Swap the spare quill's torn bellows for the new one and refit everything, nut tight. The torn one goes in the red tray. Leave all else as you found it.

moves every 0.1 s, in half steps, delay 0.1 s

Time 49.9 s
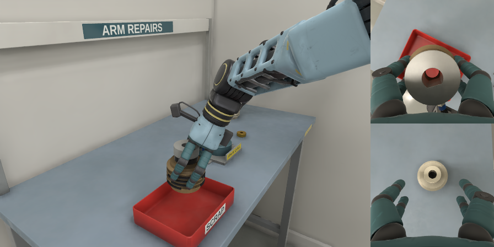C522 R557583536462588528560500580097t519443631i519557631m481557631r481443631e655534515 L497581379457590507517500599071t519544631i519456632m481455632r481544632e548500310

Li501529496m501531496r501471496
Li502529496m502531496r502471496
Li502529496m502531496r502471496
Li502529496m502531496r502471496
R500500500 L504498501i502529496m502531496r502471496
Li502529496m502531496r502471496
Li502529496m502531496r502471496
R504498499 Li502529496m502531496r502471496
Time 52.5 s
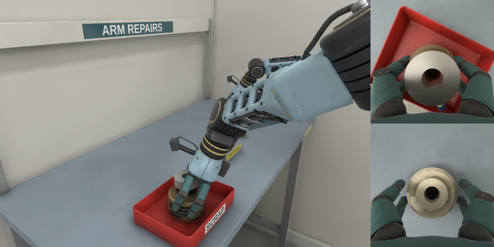C522 R549601543462588529560500580097t519443631i519557631m481557631r481443631e643539508 L497600379461592507517500599071t519544631i519456631m481455632r481544631e545510315

Rt500505500i500495500m500493501r500506500 Lt499487499i502522498m502523498r502478498
Rt500511500i500489500m500487501r500512500 L502502499t500496500i501508500m501508500r501493500
Rt500511500m500487500r500512500 Lt500501500i500499500m500499500r500501500
Rt500510500i500490500m500490500r500510500 Lt500503500i500497500m500497500r500503500
Rt500503500i500495500m500496500 Lt500505500i500495500m500495500r500505500
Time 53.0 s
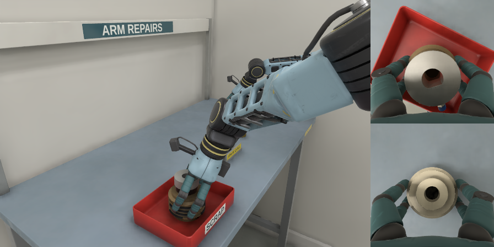C522 R549601543462588529560500580079t519453631i519548631m481547631r481453631e643539508 L497600379461592507517500598075t520545631i519454631m481453631r481546631e545510315

Rt500506500i500490500m500491500r500510500 Lt499508500i500493500m500493500r500507500
Rt500509500i500485500m500485500r500515500 Lr500505500
Lt499503500i500497500m500498500
R504496499m500485500 L504496499
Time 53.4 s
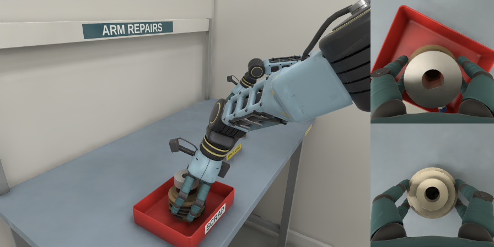C522 R549601543462588529560500580075t519455631i519546631m481545631r481455631e643539509 L497601379461592507517500599089t519553631i519448631m481447632r481552631e545510315

R502482499 L502492499498498494500
R502462499e504486513 L500486500498496486500
R501426498 L498478501495496476500
R500392492500498500500 L496470501495494468500
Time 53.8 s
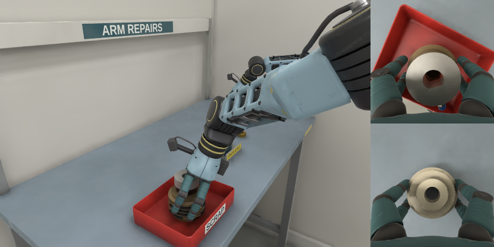C522 R549596542462588529560500580075t519455631i519546631m481545631r481455631e644537510 L497599378467594506516500599088t518553631i519448631m481447632r481552631e545510315

R497364482500496500500 L496466501496486464500
R493352467499492498500 L498466501497476461500
R487352447499488498500e488462522 L498468501500464463500
R481362424499484498500e475464515 L498472501499458467500
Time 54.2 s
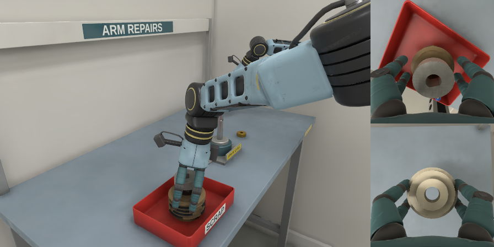C522 R547573538461588527557500582075t519455631i519546631m481545631r481455631e645532514 L497594378487599502504499600088t518553631i519448631m481447632r481552631e543511318

R475382403499478498500e465470508 L498478501499460475500
R469402384497474497500 L500484500499468484500
R467426368497470497500
R464444357497468497500 L502496499499492496500
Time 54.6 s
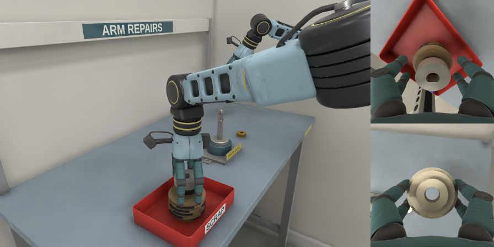C522 R543556520459589522546499589075t519455631i519546631m481545631r481455631e639528515 L496591378499600500484500599088t518553631i519448631m481447632r481552631e541512320

R461464349498466499500 L502498499
R460480345498466501500e436502466
R460492345498464501500e437504462
R461498347499464502500e438504457
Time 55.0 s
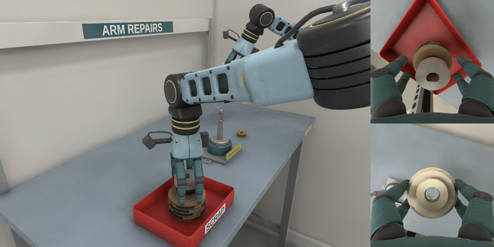C522 R536551494457589513528500596075t519455631i519546631m481545631r481455631e629528509 L496591378500600500483500599088t518553631i519448631m481447632r481552631e541512320

R461502347499464502500e436506450 L504498501
R461504349499466504500e437504445
R464510357501468504500
R467514370501470504500
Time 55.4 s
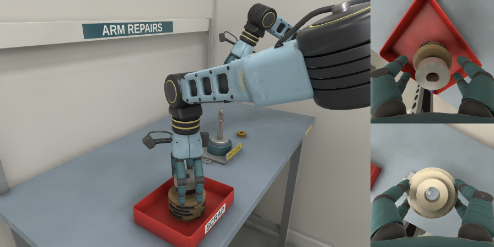C522 R529552469454589504508499600075t519455631i519546631m481545631r481455631e618529501 L496591378500600500483500599088t518553631i519448631m481447632r481552631e541512320

R476520399499476504500
R485520433499484502500
R495516466
hold
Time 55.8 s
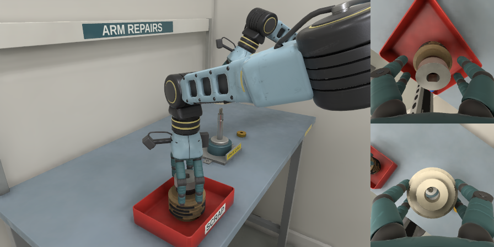C522 R525556455453588499497499600075t519455631i519546631m481545631r481455631e614530494 L496591378500600500483500599088t518553631i519448631m481447632r481552631e541512320

hold
hold
hold
R504512499t500511500i500482499m500482499r500518499 Lt500487501i500511500m500510500r500489500
R504530501t500512500i500481499m500480499r500519499 Lt500487501
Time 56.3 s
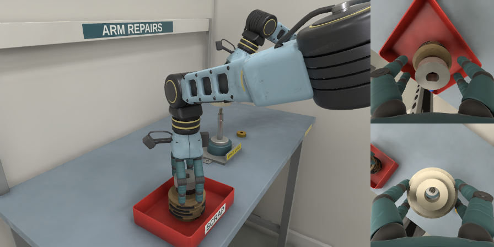C522 R525556454453588499497500600075t519455631i519546631m481545631r481455631e614531494 L496591379500600500483500599088t518552631i519448631m481448632r481552631e541512320

R504552501 Lt500488500i500511500m500510500r500489500
R504568501r500520499 Lt500490499i500511499m500510499r500489499
R504580501e515522496 Lt500489500i500511500m500511500r500489500
R502582501 Lt500488500i500511500m500511500r500489500
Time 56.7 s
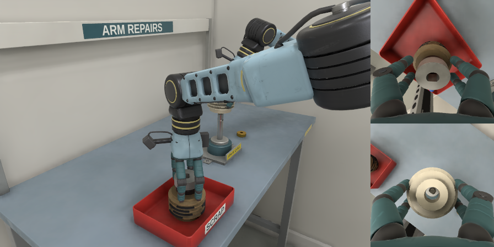C522 R525563454453588499497500600074t519455631i519545631m481545631r481455631e615533493 L496591378500600500483500599063t518538631i519459631m481458631r481540631e541512320

R504572501 Lt500489500i500512500m500512500r500488500
R504560501 Lt500495500i500506500m500511500r500495500
R504548501 Lt500499500i500505500m500506500r500495500
R504540501 Lt500499500i500501500m500501500r500499500
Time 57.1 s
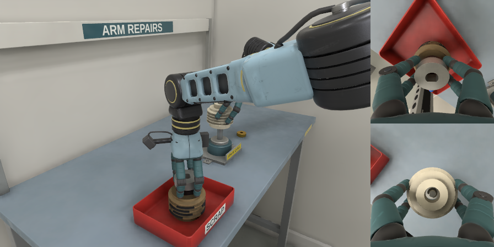C522 R525577454453588499497500600074t519455631i519545631m481545631r481455631e618538492 L496591378500600500483500599038t518526631i519472631m481472632r481528631e541512320

R504538499 Lt500493498i500508498m500507498r500491498
R504542501 Lt500488497i500515496m500515496r500484496
R502542499 Lt500486495i500520493m500521493r500479493
R502540501 Lt500492498i500513496m500514496r500487496
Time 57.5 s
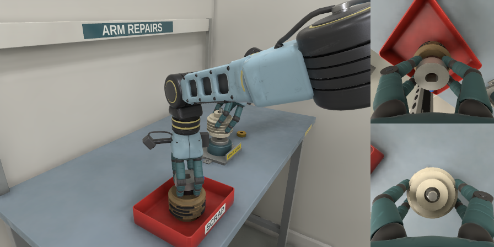C522 R525584454453588499497500600074t519455631i519545631m481545631r481455631e619539491 L496591378500600500483500599033t519524631i519474631m481473631r481526631e541512320

R504534499 Lr500488497
R504526499 Li500512497
R502516499
hold
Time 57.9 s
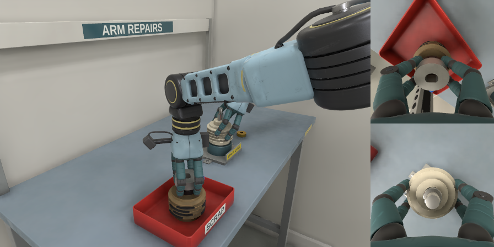C522 R525590454453588499497500600074t519455631i519545631m481545631r481455631e620541489 L497591378500600500483500599032t519523630i519475630m481473631r481525631e541512320

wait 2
Rt500506500i500490500m500490500r500510500
Rt499500500i500501500m500499500r500501500
Rt500498500i500502500m500502500r500498500
Rt500496500i500504500m500504500r500496500
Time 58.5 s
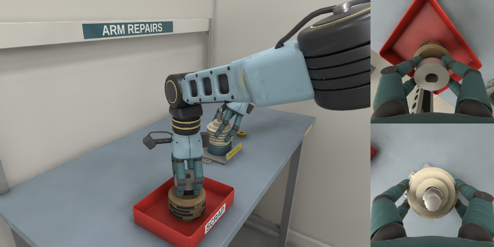C522 R525590454453588499497500600077t519454631i519547631m481546631r481454631e620541489 L497591378500600500483500599032t519523630i519475630m481473631r481525631e541512321

Rt500491500i500509500m500509500r500490500
Rt500491500i500509500m500510500r500490500
Rt500494500i500506500m500506500r500493500
Rt500498500i500502500r500498500
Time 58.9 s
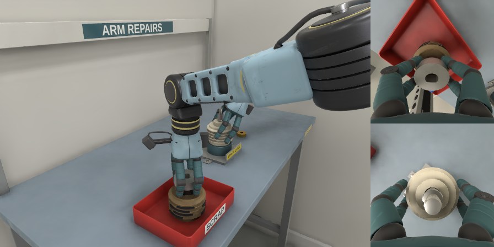C522 R525591454453588499497500600091t519446631i519553631m481553631r481447631e620541489 L496591379500600500483500599032t519523630i519475630m481473631r481525631e541512320

R508490500 L504490499
R517476501e502492514 L502476499
R530452502 L502456501
R544426502 L505436505
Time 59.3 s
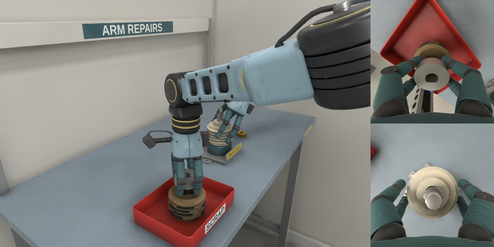C522 R526589454452588499497500600095t519444631i519555631m481555631r481445631e621541491 L496589378500600500483500599032t519523630i519475630m481473631r481525631e541511320

R551412502502496499500 L513414523500506500500t500492498i500513497m500514496r500486496
R551414504504492499500 L522394550500514500500t500490497i500515495m500517495r500484495
R546432514513476494500 L536394583500524500500t500489497i500517495m500519495r500482495
R543460525524452489500e504462543 L545410616500532500500i500518494m500519494r500481494
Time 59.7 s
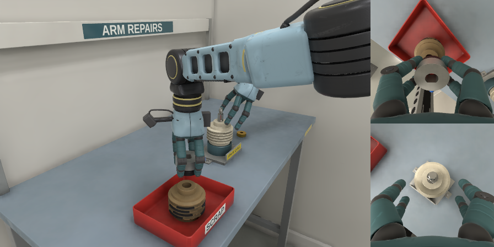C522 R533577454452588499495499600095t519444631i519555631m481555631r481445631e624539496 L498577381499600500486500599031t519523630i519475631m481474631r481525631e541508319

R536484540537426483500 L553434637500538500500t499489497
R535506550544404479500 L559456650500542500500
R533520557545388477500 L562474653500544500500e458536622
R531528560545380475500 L564486654500546500500i501517495m501518495r501482495
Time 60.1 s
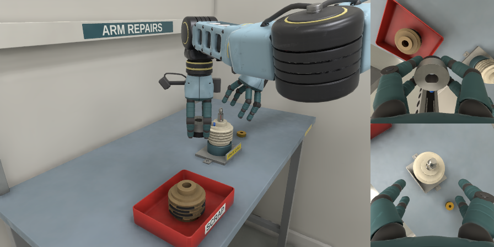C522 R540573461461592499452481586095t519444631i519555631m481555631r481445631e625531505 L506564406499600500509500600031t519523630i519476630m481474631r481525631e532515337

R528534561541378476500 L563492657500546500500
R525536559537376477500 L565496656502546499500
R526540561533374476500 L562498653502544499500
R523542560528374475500e494466514 L560500645502542499500t500490497i501516495m501517495r501483495
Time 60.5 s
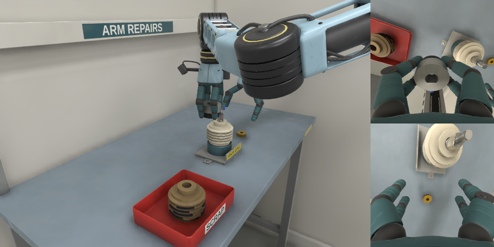C522 R544579470473596499410475537095t519444631i519555631m481555631r481445631e625526509 L515563429500600499532501595031t519523630i519476630m481474631r481525631e529518354

R523544560525372476500 L551502623502536501500
R523544558518372476500 L540504590502526501500
R522546554514376477500 L526504555502516501500
R520546548510388478500 L513504525
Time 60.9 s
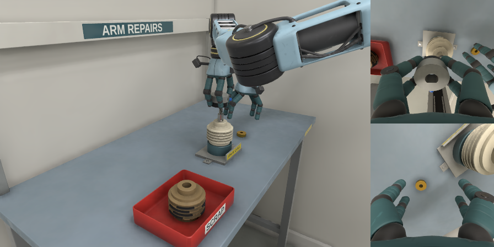C522 R548587481489599499412490455095t519444631i519555631m481555631r481445631e624521511 L524564452500600499553501585031t519523630i519476630m481474631r481525631e530519377

R515542539506408484500 L504500507502504499500
R512536528503436489500
R508526514502460493500
R506514507
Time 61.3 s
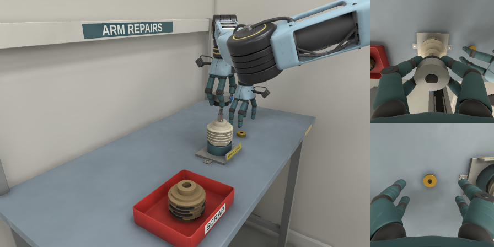C522 R550594488499600499444499417095t519444631i519555631m481555631r481445631e623521510 L524564454500600500555500583031t519523630i519476630m481474631r481525631e531519378

hold
hold
hold
hold
hold
